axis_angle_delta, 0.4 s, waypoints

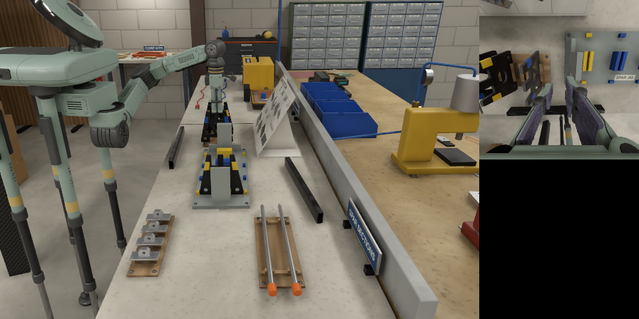R 575 292 199, 0 -1 -100, 17 -99 1, 22. Base. Camera 926 -1203 643, -15 90 -41, 99 16 -1

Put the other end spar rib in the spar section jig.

position: -3.8 15.6 0.0; rotation: 0.98 -0.18 0.01 0.3
